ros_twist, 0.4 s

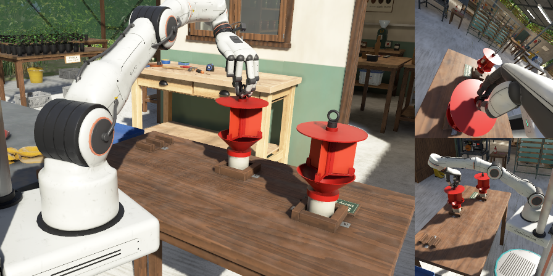R 695 203 1146, 2 -6 -100, -10 -99 6, 13, tips 21 47 176, 34 81 178, 9 81 177, -15 61 79, -31 59 72. Base. Camera -193 -709 1392, 60 74 -31, 78 -62 4

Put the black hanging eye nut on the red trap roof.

twist: {linear: {x: 0.000, y: -0.001, z: -0.001}, angular: {x: 0.00, y: 0.00, z: 0.11}}
gripper: {position: 0.016}
thumb: {thumb_x: -0.009, thumb_y: -0.059, thumb_z: 0.017}
index: {index_x: 0.007, index_y: 0.035, index_z: 0.012}
middle: {middle_x: 0.001, middle_y: 0.031, middle_z: 0.014}
ring: {ring_x: 0.000, ring_y: 0.000, ring_z: 0.000}
little: {little_x: 0.000, little_y: 0.000, little_z: 0.000}
cmd_vel: {linear: {x: 0.000, y: 0.000}, angular: {z: 0.000}}
